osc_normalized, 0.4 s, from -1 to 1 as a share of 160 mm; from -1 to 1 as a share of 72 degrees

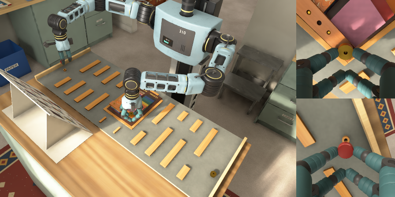R 486 -451 81, 0 0 -100, -43 -90 0, 18, tips 18 -17 131, 19 17 131, -19 6 127, -19 -6 127. L 539 74 64, 0 0 -100, -73 68 0, 17, tips 19 16 130, 19 -17 131, -19 -6 127, -19 6 127. Base. Camera 1045 509 862, -58 -40 -71, -62 78 6

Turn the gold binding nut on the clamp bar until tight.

[0.000, 0.000, 0.000, 0.000, 0.000, 0.000, 0.94, 0.000, 0.000, 0.000, 0.000, 0.000, 0.000, 0.000, 0.000, 0.000, 0.000, 0.000, 0.000, -0.003, 0.000, 0.007, 0.001, 0.000, 0.013, 0.97, 0.001, 0.026, 0.013, 0.000, -0.056, 0.026, 0.000, -0.014, 0.008, 0.000, 0.011, 0.009, 0.000, 0.000, 0.000]
